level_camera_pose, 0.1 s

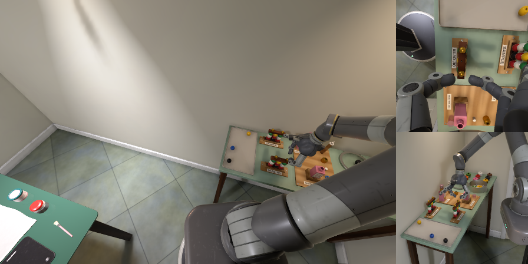R 492 744 431, -19 98 6, 30 0 95, 26, tips 0 -26 158, 30 125 157, 0 23 160, -30 125 157. Base. Camera 895, 0 78 63, 100 0 0
R623686358481598506530500595026t500500500i500500500m500500500r500500500 B500500500

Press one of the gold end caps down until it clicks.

R623686358480598506530500595026
